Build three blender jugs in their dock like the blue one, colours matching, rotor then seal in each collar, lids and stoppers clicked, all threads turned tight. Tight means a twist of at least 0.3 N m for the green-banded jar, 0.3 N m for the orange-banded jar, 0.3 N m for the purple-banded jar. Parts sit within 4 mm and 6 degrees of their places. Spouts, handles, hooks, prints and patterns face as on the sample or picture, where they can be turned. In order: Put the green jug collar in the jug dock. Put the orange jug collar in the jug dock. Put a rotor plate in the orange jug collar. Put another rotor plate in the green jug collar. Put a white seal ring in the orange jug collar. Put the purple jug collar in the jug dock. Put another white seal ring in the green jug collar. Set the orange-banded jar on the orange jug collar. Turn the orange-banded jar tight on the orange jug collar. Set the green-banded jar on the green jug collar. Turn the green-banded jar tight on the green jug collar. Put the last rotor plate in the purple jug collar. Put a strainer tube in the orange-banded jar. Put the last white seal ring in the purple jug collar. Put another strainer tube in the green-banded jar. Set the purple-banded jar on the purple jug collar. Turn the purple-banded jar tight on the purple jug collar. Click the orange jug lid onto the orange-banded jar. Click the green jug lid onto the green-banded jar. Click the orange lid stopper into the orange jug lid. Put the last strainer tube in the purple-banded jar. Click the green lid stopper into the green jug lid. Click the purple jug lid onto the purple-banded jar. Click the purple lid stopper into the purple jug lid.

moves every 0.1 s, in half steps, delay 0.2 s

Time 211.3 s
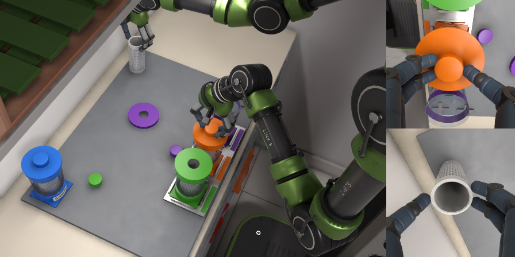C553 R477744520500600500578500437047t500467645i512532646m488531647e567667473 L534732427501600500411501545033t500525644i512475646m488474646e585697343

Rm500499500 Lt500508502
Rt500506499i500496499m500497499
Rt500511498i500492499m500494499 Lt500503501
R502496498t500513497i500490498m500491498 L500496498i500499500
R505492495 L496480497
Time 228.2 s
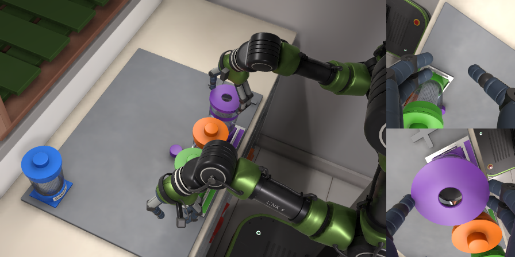C553 R546731453500600500572501431090t500446645i512553646m488553647e642696445 L511734363500600500400500497046t500532645i512469647m488469647e609694335

R502526498t500544491i500463495m500463495
R502522500t500543492m500462495
R502516500
R502514500
R502514498
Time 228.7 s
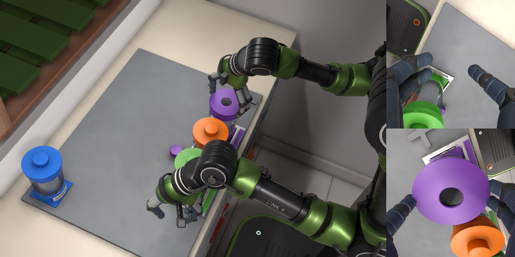C553 R546735453500600500572500431088t500448645i512553646m488553646e643696445 L511734363500600500400500497046t500532645i512469647m488469647e609694335

R502518498
R502522498
R502526500
R502526500500500498500t500544492i500464496m500464496
R502520500
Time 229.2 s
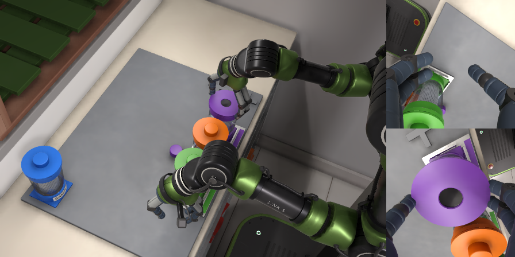C553 R546736453499600500572500431089t500447645i512552646m488553646e644696445 L512734363500600500400500497046t500532645i512469647m488469647e609694335

R502514500
R502506500
R502500498
hold
hold
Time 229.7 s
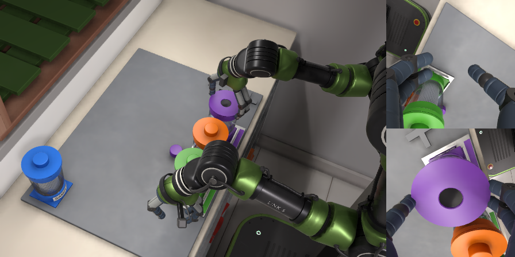C553 R546736453500600499572500431088t500447645i512552646m488553646e643696445 L512734363500600500400500497046t500532645i512469647m488469647e609694335

hold
hold
Rt500523499i500482500m500481500
R502502500500502500500t500501500i500500501m500500501
Rt500499500i500501500m500501500
R502498500t500498500i500502500m500502500
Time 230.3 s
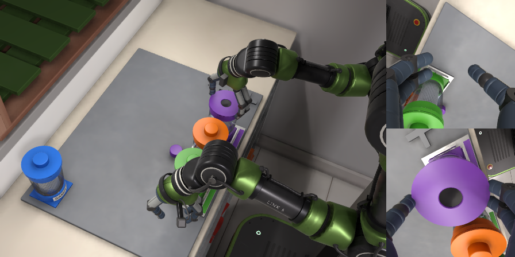C553 R546736453500600499572499430090t500446645i512553646m488553646e643696445 L511734363500600500400500497046t500532645i512469647m488469647e609694335

R502494498502502500500t500497500i500503500m500503500
R502486498500504500500t500493500i500507500m500507500
R500470500493514495500t500493501m500506500
R497456504484528487500t500496501i500503500m500503500
R485448516467556479500
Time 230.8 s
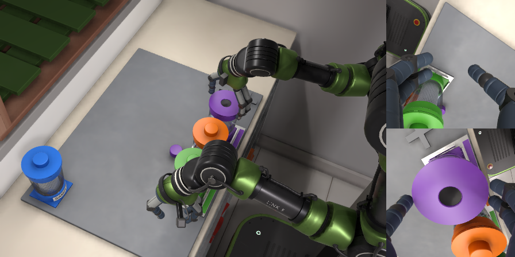C553 R546734453501600498569498428104t500439645i512560647m488560647e642696445 L511734363500600500400500497046t500532645i512469647m488469647e609694335

R473452528452580472500t500501500
R454470549441598475500t500501500
R437490565442606483500
R425504575452608494500
R424510573467610503500
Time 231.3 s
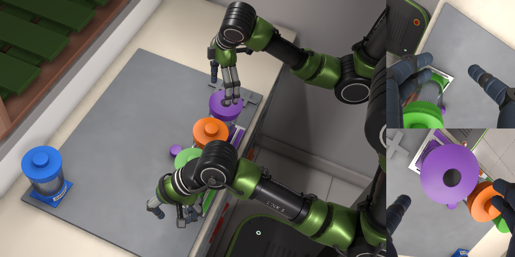C553 R539726459504592460516460410105t500438645i512561646m488561646e619696447 L511734363500600500400500497046t500532645i512469647m488469647e609694335

R427514563483610505500
R431518550495612503500
R436522536502612502500
R439526525504612503500
R445530514504612503500
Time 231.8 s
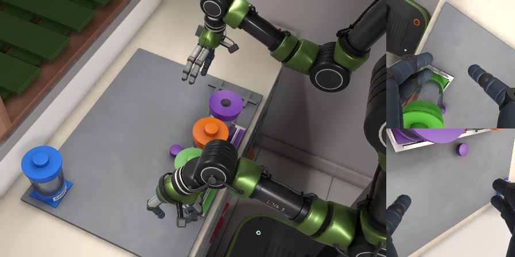C553 R522729473465585460446447434105t500438645i512561646m488561646e609694453 L511734364500600500400500497046t500532645i512469647m488469647e609694335

R451532504504612503500
R459536491502614500500
R467540481502612500500
R472542469502612500500
R478544458502612500500
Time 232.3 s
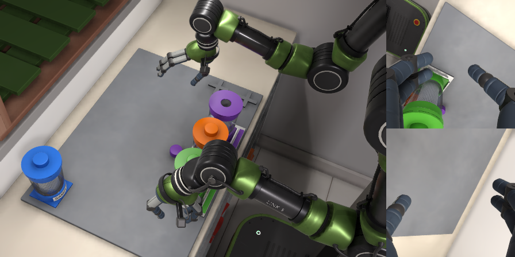C553 R509738474448585507415447504105t500438645i512561646m488561646e607694450 L511734364500600500400500497046t500532645i512469647m488469647e609694335

R482544447502614500500
R490544438502614498500
R495544426502612498500
R501542417500612498500
R508540408493612495500
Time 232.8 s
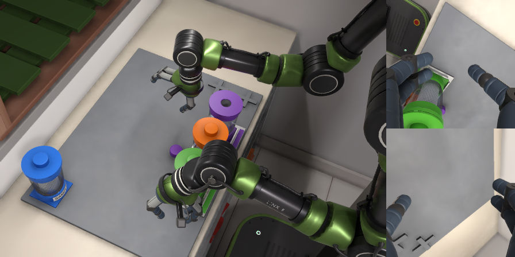C553 R506747463469585544442447562105t500438645i512561646m488561646e599692446 L511734363500600500400500497046t500532645i512469647m488469647e609694335

R516538401483612493500
R520534396466612495500
R526532399452610498500
R525528419438608508500
R523526443435602516500
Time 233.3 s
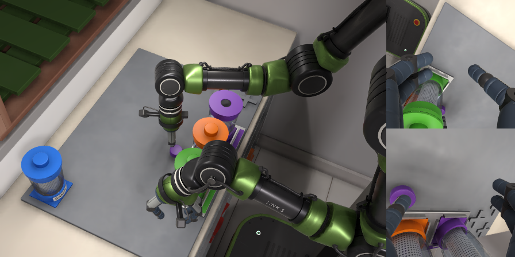C553 R509756441512592537509462592105t500438645i512560646m488561646e590688442 L511734363500600500400500497046t500532645i512469647m488469647e609694335

R517520470446582520500
R512516490463556518500
R506514499480530513500
R502512500
R500508500
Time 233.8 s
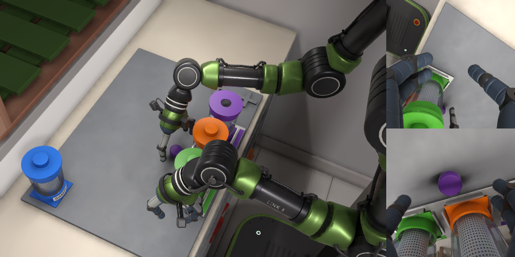C553 R513761432510599494562498579105t500438645i512560646m488561646e603693445 L512734364500600500400500497046t500532645i512469647m488469647e609694335

R502506500
hold
hold
hold
hold
